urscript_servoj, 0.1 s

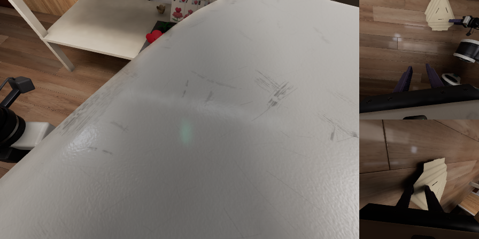R joints 9 24 -121 28 -55 -44 75, 230 -381 53, 63 -7 -78, 77 17 61, 41. L joints 103 14 -112 98 -80 70 21, 415 21 543, 0 0 -100, -86 -51 0, 46. Torso joints 19. Base. Head -57 63. Camera 104 -53 967, 24 -38 -89, -84 -54 0
servoj([0.1549, 0.4109, -2.1089, 0.4864, -0.9645, -0.7703, 1.3058]) # right
rq_move(174) # right
servoj([1.7897, 0.2369, -1.9560, 1.7145, -1.3926, 1.2187, 0.3646]) # left
rq_move(163) # left
set_torso([0.019])
set_base([0.000, 0.000, 0.0000])
set_head([-0.9997, 1.1009])

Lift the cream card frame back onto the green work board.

servoj([0.1800, 0.4748, -2.1258, 0.5771, -1.0199, -0.8212, 1.3625]) # right
rq_move(178) # right
set_base([0.000, 0.000, 0.0001])
set_head([-0.9979, 1.1003])
